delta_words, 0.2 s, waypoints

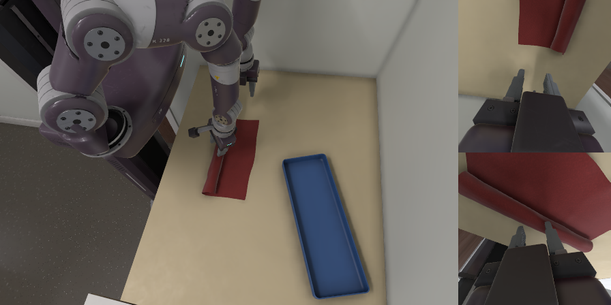R -120 781 438, -25 97 6, 44 17 -88, 43. L -22 714 610, 0 100 0, -98 0 21, 42. Base. Camera 826, -9 88 46, 99 11 0

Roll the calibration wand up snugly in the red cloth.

R right 17 down 9 near 4 tipaway 0 open 1 L right 0
